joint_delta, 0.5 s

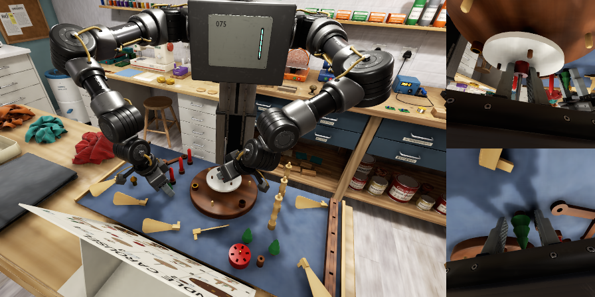R joints 89 28 -126 90 -46 20 22, 481 -192 28, -25 28 -93, -74 -67 0, 44. L joints 86 12 -114 84 -44 33 34, 451 -5 91, -44 -46 -77, 72 -70 1, 21. Torso joints 828. Camera 990 40 587, -80 -8 -59, -12 99 3

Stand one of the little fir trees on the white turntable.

R500500500501500500501474 L501498499498498502501489
